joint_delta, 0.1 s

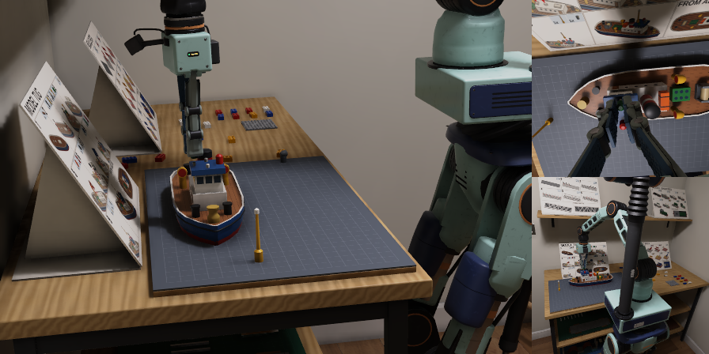R joints -8 43 15 85 -12 54 17, 567 176 973, -1 0 -100, 16 -99 0, 11. Torso joints 416. Base. Camera 646 1596 1321, -13 -95 -28, -99 15 -4

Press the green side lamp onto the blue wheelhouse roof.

R500500499503499495501489 B500500500
